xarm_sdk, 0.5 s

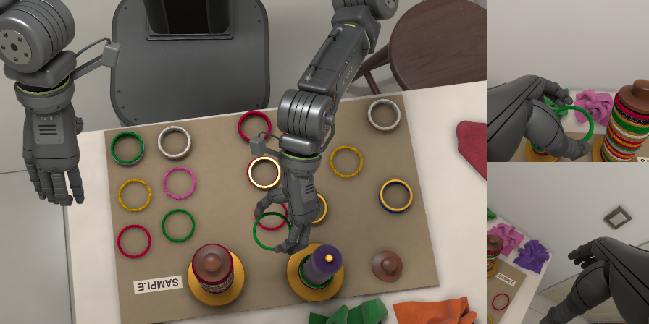R 563 -81 468, 0 0 -100, 100 0 0, 81, tips 13 -10 103, 18 89 104, 3 90 105, -11 90 102, -24 88 86. L 616 178 219, 36 -51 -78, -86 -51 -6, 56, tips 13 -6 104, 20 -71 105, 5 -77 105, -8 -35 49, -18 -34 45. Camera 802 122 1370, -25 1 -97, 2 100 1
right.set_servo_cartesian([562.7, -80.8, 468.5, -179.9, 0.1, 90.0])
right.set_gripper_position(850)
right.move_thumb(12.5, -10.3, 103.3)
right.move_index(17.8, 89.0, 104.3)
right.move_middle(3.3, 89.6, 105.3)
right.move_ring(-10.6, 89.9, 102.2)
right.move_little(-23.7, 87.8, 85.8)
left.set_servo_cartesian([615.8, 178.0, 218.7, -175.6, -38.7, -61.8])
left.set_gripper_position(591)
left.move_thumb(12.9, -5.6, 104.3)
left.move_index(19.9, -71.3, 105.5)
left.move_middle(5.3, -77.2, 105.3)
left.move_ring(-8.4, -34.9, 49.5)
left.move_little(-18.3, -34.1, 44.8)

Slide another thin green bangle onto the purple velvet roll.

right.set_servo_cartesian([562.8, -80.3, 468.5, -180.0, 0.1, 90.0])
left.set_servo_cartesian([658.2, 256.8, 253.4, -175.7, -38.8, -56.7])
left.set_gripper_position(436)
left.move_thumb(13.3, -11.7, 104.2)
left.move_index(19.8, -71.5, 106.2)
left.move_middle(4.7, -71.6, 104.8)
left.move_ring(-8.4, -34.5, 49.8)
left.move_little(-17.9, -33.6, 45.2)
